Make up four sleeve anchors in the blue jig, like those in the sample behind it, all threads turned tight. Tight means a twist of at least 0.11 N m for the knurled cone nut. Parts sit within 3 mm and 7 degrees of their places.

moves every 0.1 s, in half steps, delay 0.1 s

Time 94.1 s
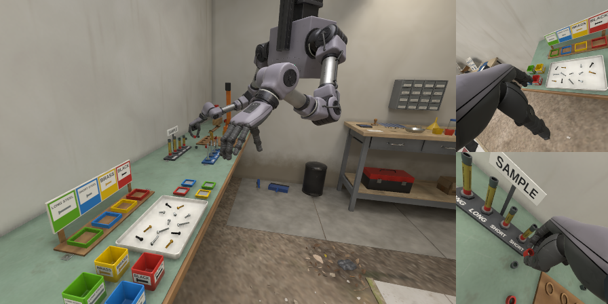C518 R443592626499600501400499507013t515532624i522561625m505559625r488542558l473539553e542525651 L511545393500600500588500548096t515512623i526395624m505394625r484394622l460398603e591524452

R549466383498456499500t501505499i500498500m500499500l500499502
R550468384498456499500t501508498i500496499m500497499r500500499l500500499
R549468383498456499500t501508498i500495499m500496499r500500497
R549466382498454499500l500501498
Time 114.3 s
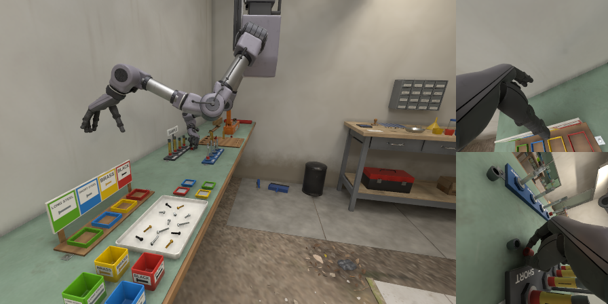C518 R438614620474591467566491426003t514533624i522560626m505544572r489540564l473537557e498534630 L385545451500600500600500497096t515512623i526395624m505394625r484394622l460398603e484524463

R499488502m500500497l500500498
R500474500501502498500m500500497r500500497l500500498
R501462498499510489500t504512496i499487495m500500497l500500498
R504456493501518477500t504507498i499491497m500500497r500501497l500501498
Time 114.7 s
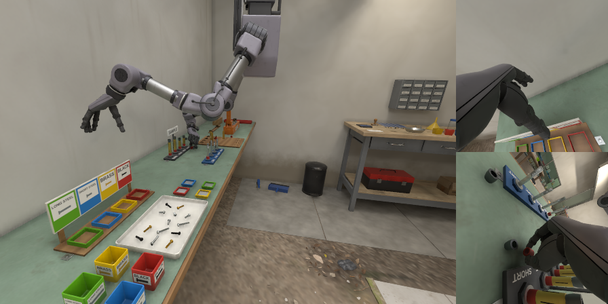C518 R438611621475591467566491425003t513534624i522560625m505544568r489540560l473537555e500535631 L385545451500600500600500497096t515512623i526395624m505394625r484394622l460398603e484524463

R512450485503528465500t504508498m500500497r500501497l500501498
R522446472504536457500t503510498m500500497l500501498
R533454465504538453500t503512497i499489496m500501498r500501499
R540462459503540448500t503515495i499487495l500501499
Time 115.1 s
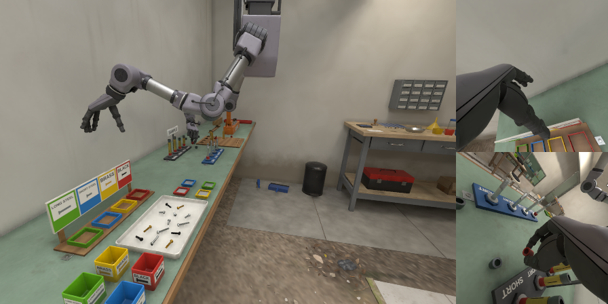C518 R441601618491596473546480414005t515532624i522560625m505544564r488541557l473538552e505536632 L385545451500600500600500497096t515512623i526395624m505394625r484394622l460398603e484524463

R541466455503538448500t503516494i499485494m500501499r500502499
R543466456505536449500t503518494i499483493l500501499
R542468457506536447500t503519493i498481492
R542468457506536445500
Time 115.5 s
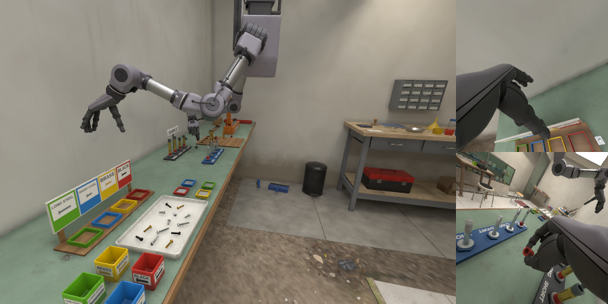C518 R451593609519595475511473404004t514533624i522560625m505545563r488543556l472539551e512538630 L385545451500600500600500497096t515512623i526395624m505394625r484394622l460398603e484524463

R542470457506534447500l500501500
R542470457507532448500t505519493
R543470460508530446500
R544470458508530446500
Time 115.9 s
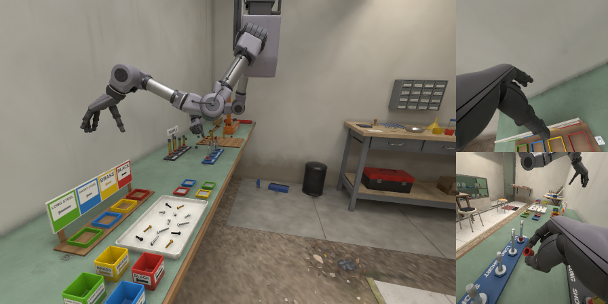C518 R461585599548583471477481405004t513533624i522560625m505545563r488543556l472540551e519540627 L385545451500600500600500497096t515512623i526395624m505394625r484394622l460398603e484524463

R543472460508530446500
R543474460508530446500
R538492464509526450500
R531512472507520456500
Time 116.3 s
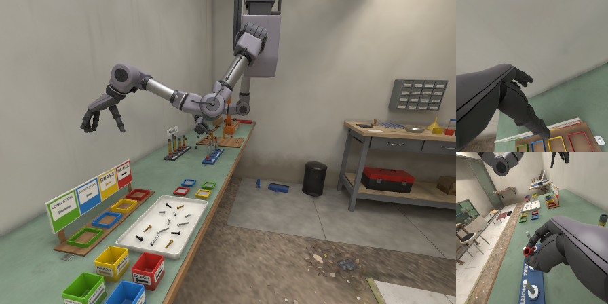C518 R471578590570560462452501412004t513533624i522560625m505545563r488543556l472541551e527541624 L385545451500600500600500497096t515512623i526395624m505394625r484394622l460398603e484524463

R518522485505514468500t506516495i499484493
R506522494503510480500t505510497i499490496
R500514500503504491500t504508498i499492497
R500508500501502496500
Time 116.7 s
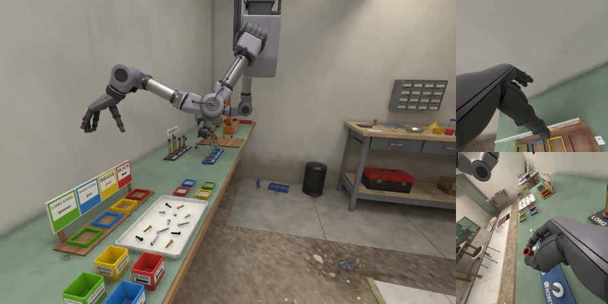C518 R476581586579543456444518419004t515533624i522560625m505545563r488543556l472541551e529541621 L385545451500600500600500497096t515512623i526395624m505394625r484394622l460398603e484524463

R500504500
hold
hold
hold
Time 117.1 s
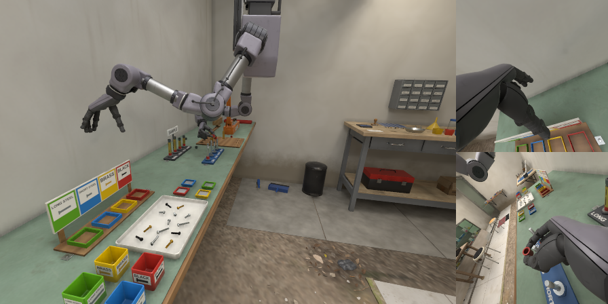C518 R476582586579542455444519419005t516532624i522560625m505545563r488543556l472541551e529541621 L385545451500600500600500497096t515512623i526395624m505394625r484394622l460398603e484524463

hold
R494500487499500502500
R488502475499500504500
R487512470
R491522476499500504500
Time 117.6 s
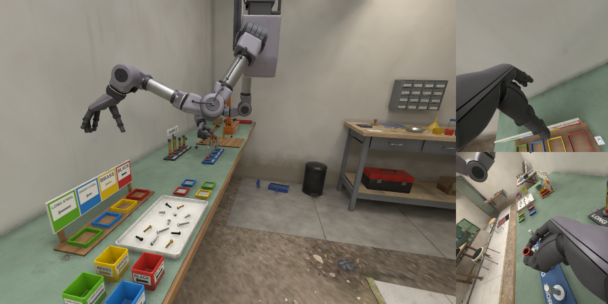C518 R475582583578542455444518419005t516532624i522560625m505545563r488543556l472541551e528542618 L385545451500600500600500497096t515512623i526395624m505394625r484394622l460398603e484524463

R496526488
R497532497t500509498
R500548500
R501566498
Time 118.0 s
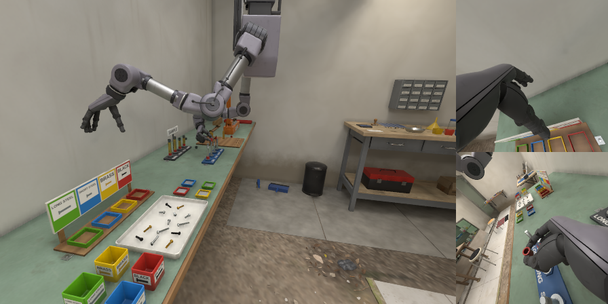C518 R473588580578543455444517419005t515532624i522560625m505545563r488543556l472541551e525542614 L385545451500600500600500497096t515512623i526395624m505394625r484394622l460398603e484524463

R500574500500500500500t502510497i499491497
R499572502t503512496i499489496
R499556502t503514495i499487495
R500536500t504515495i499485494
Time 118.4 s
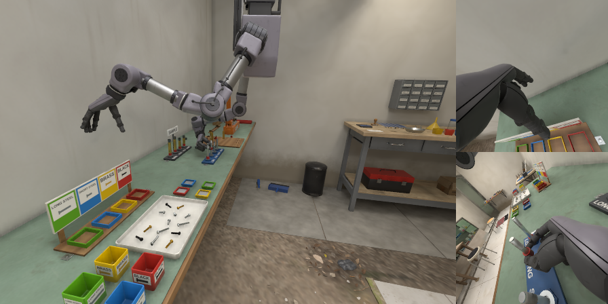C518 R473603580578542454444517419005t514533624i522560625m505545563r488543556l472541551e518541613 L385545451500600500600500497096t515512623i526395624m505394625r484394622l460398603e484524463

R500518500t504517494i499483493
Rt503515495i499485494
Rt502509497i499491497
Rt502508498i499492498
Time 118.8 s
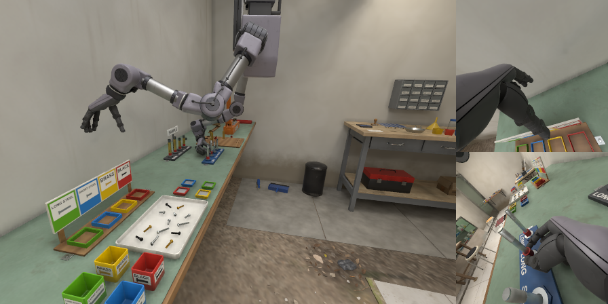C518 R474608580578543455444517419004t514533624i522560625m505545563r488543556l472541551e515541613 L385545451500600500600500497096t515512623i526395624m505394625r484394622l460398603e484524463

Rt502506498i499494498
Rt501502499i500498499
Rt500501500i500500499
Rt499500500
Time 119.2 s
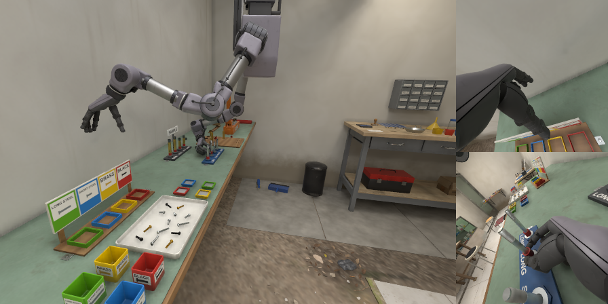C518 R473608580578543455444517419006t514532624i522560625m505545563r488543556l472541551e515541613 L385545451500600500600500497096t515512623i526395624m505394625r484394622l460398603e484524463

Rt500499500i500501500
hold
Rt500497500i500503500
Rt501494500i501506500m500499503r500499503l500499502
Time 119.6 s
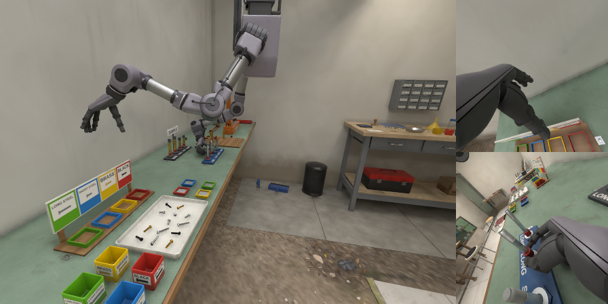C518 R473608580578543455444517419008t514530624i522562625m505545563r488543556l472541551e515541613 L385545451500600500600500497096t515512623i526395624m505394625r484394622l460398603e484524463

Rt501492500i501508500m500499506r500497506l501498505
Rr500497506l501497505
Ri500504500m500500506r500498506l500498505
Rm500500506r500500504l500499504
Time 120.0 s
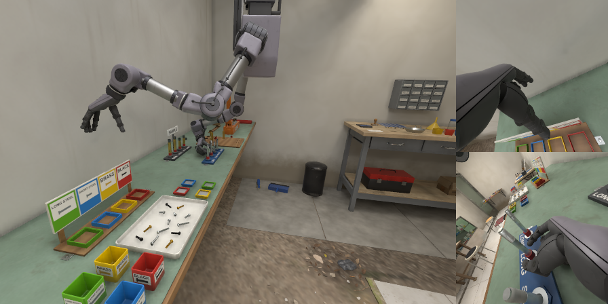C518 R473608580578543455444517419019t515523624i523570625m505544568r489541561l473538555e515541613 L385545451500600500600500497096t515512623i526395624m505394625r484394622l460398603e484524463

Rr500500503l500500503
Ri500500501m500500503r500500502
hold
hold
R500498500
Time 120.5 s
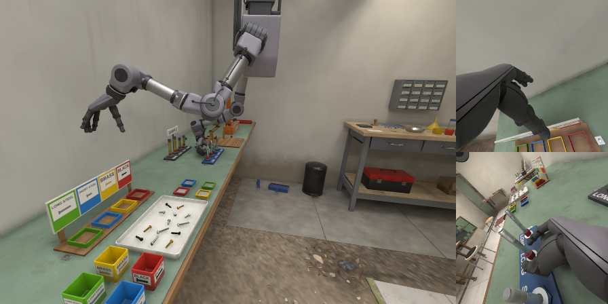C518 R473608580578543455444517419021t515522624i523571626m505544574r489540566l473537559e515541613 L385545451500600500600500497096t515512623i526395624m505394625r484394622l460398603e484524463

R500496500
R500494500
R500486500
R500472500
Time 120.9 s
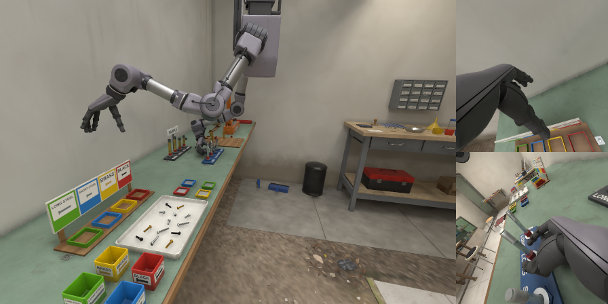C518 R473607580578543455444517419021t515522624i523571626m505544574r489540566l473537559e516541613 L385545451500600500600500497096t515512623i526395624m505394625r484394622l460398603e484524463

R500448500
R500428500
R500416500
R500420500
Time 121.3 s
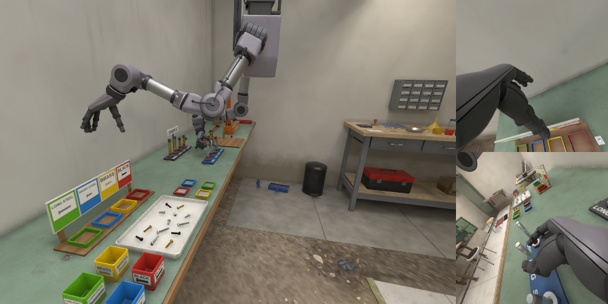C518 R473594580578544455443517419021t515522624i523571626m505544574r489540566l473537559e522542614 L385545451500600500600500497096t515512623i526395624m505394625r484394622l460398603e484524463

R500440500
R500462500
R501482498
hold
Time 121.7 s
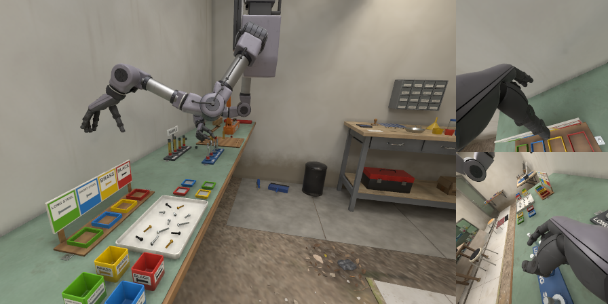C518 R473583580578544455443517419021t515522624i523571626m505544574r489540566l473537559e527542615 L385545451500600500600500497096t515512623i526395624m505394625r484394622l460398603e484524463

R500500500
hold
Ri500501500
Rt500496501i500505501m500500504
Rt500486502i501516501m500505522
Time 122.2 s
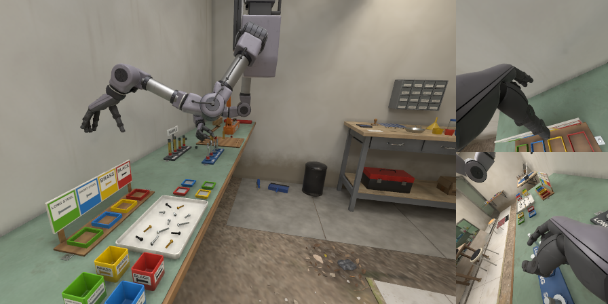C518 R474583580578543455444517419021t515522624i523571626m505544574r489540566l473537559e527542615 L385545451500600500600500497096t515512623i526395624m505394625r484394622l460398603e484524463

Rt500475501i502525500m500528543
Rt500472498i502524498m500551543
Rt500480497i501515498m500554526
Ri501509498m500536507
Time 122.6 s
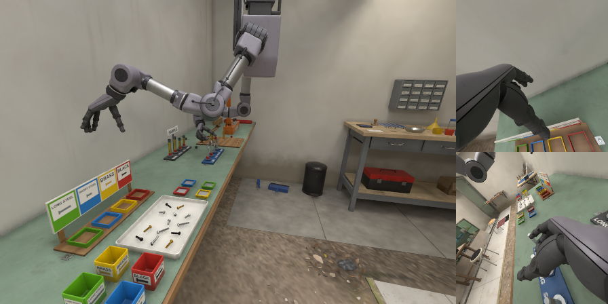C518 R474583580578543455444517419070t515498625i525596627m505569618r489540566l473537559e527542615 L385545451500600500600500497096t515512623i526395624m505394625r484394622l460398603e484524463

Rm500516500
hold
Ri500501500
R500498500t500506501i500499500m500498500
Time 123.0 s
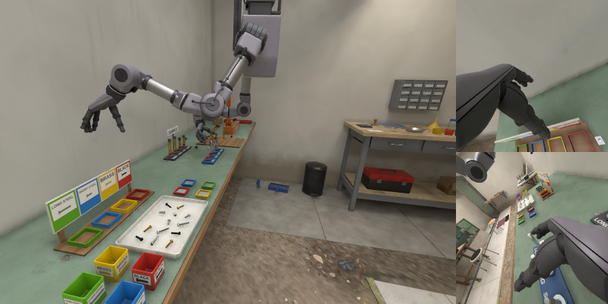C518 R473583580578543455444517419096t515488623i526605624m505606625r489540566l473537559e527542615 L385545451500600500600500497096t515512623i526395624m505394625r484394622l460398603e484524463

R501486503501504503500t500509501i500495501m500494500
R501476509502512505500t500511501i499493501m500491500
R505472535507524511500t500511500i499493499m500490500
R506474563512536515500t500511500i500496498m500490500
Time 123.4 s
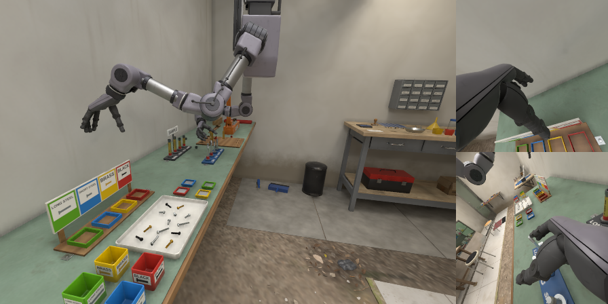C518 R473580581574546451438516423083t515499624i525595627m505598625r489540566l473537559e530542617 L385545451500600500600500497096t515512623i526395624m505394625r484394622l460398603e484524463

R510488588516544516500t500511500i500497498m500489500
R510504599518550517500t500511500i500496499m500489500
R510512605519552517500t500511500i499493500m500489500
R510514607522552516500t500510500i499490500m500489500
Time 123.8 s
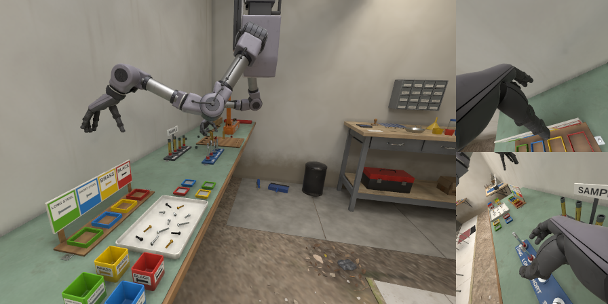C518 R474578599548561437415515450059t515513624i524590625m505585625r489540566l473537559e548533642 L385545451500600500600500497096t515512623i526395624m505394625r484394622l460398603e484524463

R510516607525552513500t500502500i499490500m500490500
R509516603526552511500t500502500i499489500m500495500
R508516600526550509500t500502500i500495500m500496500
R508516600528550505500i500495500m500498500
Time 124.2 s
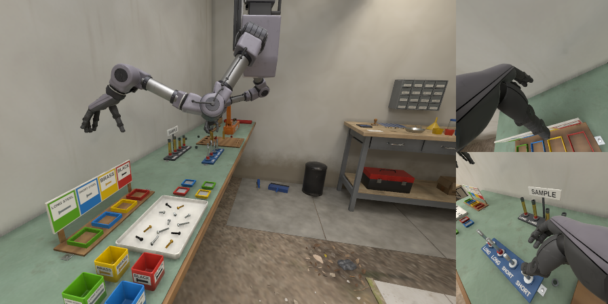C518 R475582622518576437402513487042t515518624i523577625m505574625r489540566l473537559e563511665 L385545451500600500600500497096t515512623i526395624m505394625r484394622l460398603e484524463

R507516602528552503500t500501500i500499500
R507516602527552503500t500508499i500495500m500495499r500500498l500500499
R508516600528552499500t500501500i500498500m500501500r500500501l500500501
R506518599529552495500t500505499i500496499m500498499r500500499l500500499
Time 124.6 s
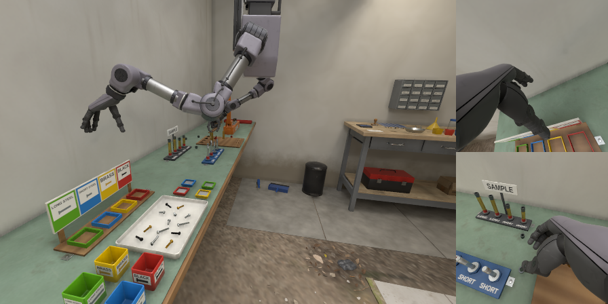C518 R475585644495587451404510526033t515523624i523573625m505570625r489540565l473537559e571501669 L385545451500600500600500497096t515512623i526395624m505394625r484394622l460398603e484524463

R505518597528552493500t500497500i500501500m500502500r500500501l500500501
R503518601528552493500i500501500
R503518602527552490500m500502501
R501518602526552486500
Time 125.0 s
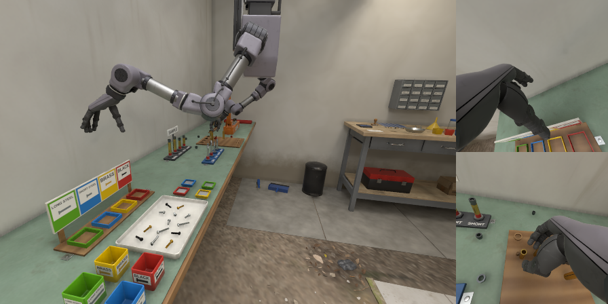C518 R476589666486595472421507561035t515522624i523572625m505572625r489540566l473537560e573501668 L385545451500600500600500497096t515512623i526395624m505394625r484394622l460398603e484524463

R502522600525552483500
R500528597523552483500
R501544577519548481500
R500556551517542482500
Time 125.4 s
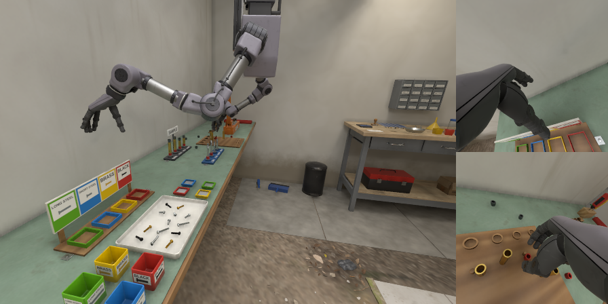C518 R476594687491599492449503586036t515521624i523573625m505573625r489540566l473537560e568508665 L385545451500600500600500497096t515512623i526395624m505394625r484394622l460398603e484524463

R500554525512532485500
R501540509508520490500
R501522503504510495500
R502512501
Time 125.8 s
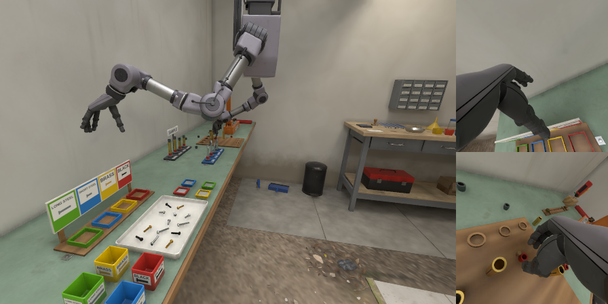C518 R476604692499600500468500595036t515521624i523573625m505573625r489540566l473537560e559522654 L385545451500600500600500497096t515512623i526395624m505394625r484394622l460398603e484524463

hold
R500500500
hold
hold
R500512500t500501500i500499500m500498500
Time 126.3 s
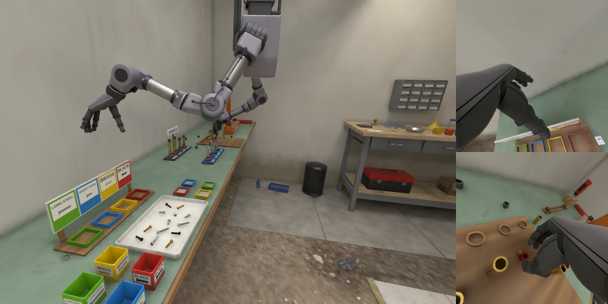C518 R476605692500600500468500595036t515521624i523573625m505573625r489540566l473537560e558524653 L385545451500600500600500497096t515512623i526395624m505394625r484394622l460398603e484524463

R501524498501500498500t500505500i500495500m500494500
R501528498t500508500i499492500m500491500
R501526498t500510500i499490500m500494500
R500514500t500503500i500495500m500494500
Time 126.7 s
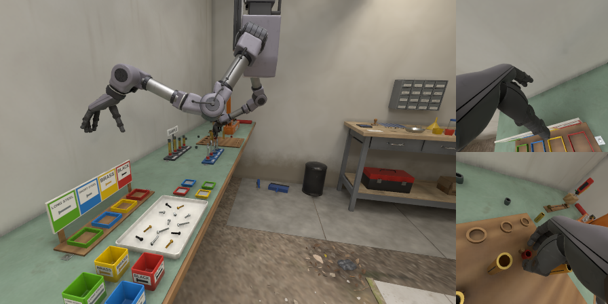C518 R476609692501600500468500595027t515526624i522568625m505567626r489540566l473537560e557526650 L385545451500600500600500497096t515512623i526395624m505394625r484394622l460398603e484524463

Rt500503500i500496500m500496500
Rt500502500i500498500
Rt500503500
Rt500504499i500497499m500497499l500500499
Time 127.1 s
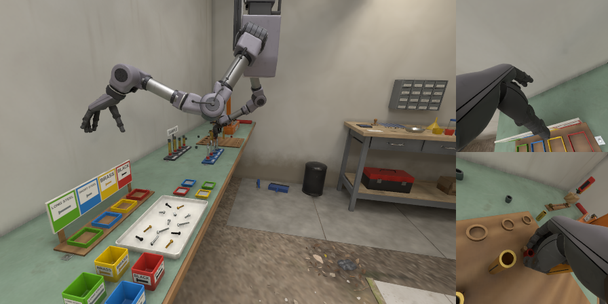C518 R476611692501600500468500595015t515531624i522562625m505561626r489540566l473537560e556527649 L385545451500600500600500497096t515512623i526395624m505394625r484394622l460398603e484524463

Rt501511497i499493498m500492497r500500497l500500498
R500498500t502516495i499491497m500490496l500500497
R500488500t501514496i499493498m500493497r500500497
R500474500500498500500t501513496r500500497l500500498
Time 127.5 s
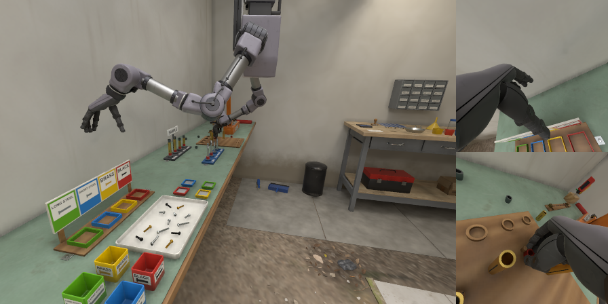C518 R476610692501600500468500595011t515533624i522560625m505559625r489540564l473538558e556527649 L385545451500600500600500497096t515512623i526395624m505394625r484394622l460398603e484524463

R501458498500488500500t501510497m500495498r500500497l500500498
R501446490500476500500t501508498i500495499m500496499r500500497l500500498
R504440470500462500500t500506498i500496499r500501497l500500498
R504442446500452500500t500505499i500497499m500497499l500501498
